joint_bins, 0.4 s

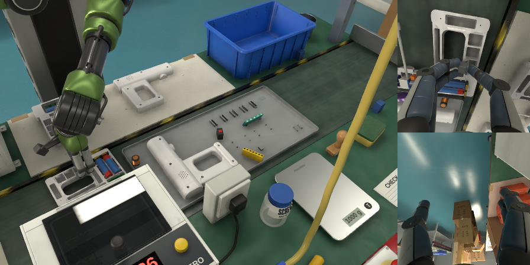R joints 92 -28 144 -42 -99 -91, -4 -462 994, -4 -30 -95, 99 -14 0, 126, tips 0 -75 146, 12 74 147, -12 74 147. L joints -38 29 48 29 -103 43, 439 -133 791, 2 -5 -100, -99 -11 -2, 12, tips 0 15 145, 12 -14 146, -12 -15 146. Torso joints 700. Base. Camera 1018 -201 1469, -55 41 -72, 57 82 4

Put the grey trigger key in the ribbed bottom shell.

127 128 128 128 127 129 255 128 128 128 128 128 128 128 128 128 128 131 121 128 132 126 0 128 128 128 128 128 128 128 128 128 128 128 128 128
